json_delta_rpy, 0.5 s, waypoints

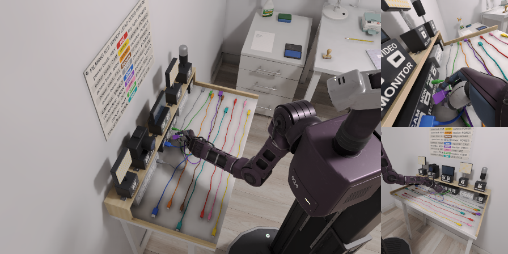R 282 -580 835, 63 -57 -53, -75 -62 -23, 0, tips 1 30 103, 23 45 106, 6 38 52, -9 36 47, -18 32 45. Base. Camera 555 289 2048, -22 -58 -78, -93 36 0

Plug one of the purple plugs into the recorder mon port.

{"arm": {"thumb": {"thumb_x": 11.0, "thumb_y": 16.3, "thumb_z": -4.5}, "index": {"index_x": -7.3, "index_y": -15.2, "index_z": -6.8}, "middle": {"middle_x": -0.1, "middle_y": -0.6, "middle_z": 0.6}, "ring": {"ring_x": -0.2, "ring_y": 0.1, "ring_z": -0.5}, "little": {"little_x": 0.6, "little_y": 0.5, "little_z": 0.0}}, "base": {"forward": 0.1, "left": 0.0, "turn_left": 0.0}}
